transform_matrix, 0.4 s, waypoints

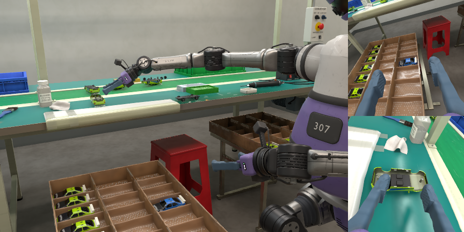R 637 -782 816, 83 -23 -51, -27 -96 0, 56. L 501 -13 730, 9 -93 -35, -100 -9 0, 78. Camera 963 602 1074, -42 -87 -27, -90 44 -2
right matrix: 0.487 -0.269 0.831 0.637 -0.134 -0.963 -0.233 -0.782 0.863 0.003 -0.505 0.816; gripper: 0.056
left matrix: 0.033 -0.996 0.086 0.501 -0.350 -0.092 -0.932 -0.013 0.936 0.000 -0.352 0.730; gripper: 0.078

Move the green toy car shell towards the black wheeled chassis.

right matrix: 0.428 -0.254 0.867 0.655 -0.112 -0.967 -0.229 -0.784 0.897 0.001 -0.442 0.794
left matrix: 0.033 -0.996 0.085 0.501 -0.348 -0.091 -0.933 -0.014 0.937 0.001 -0.350 0.730
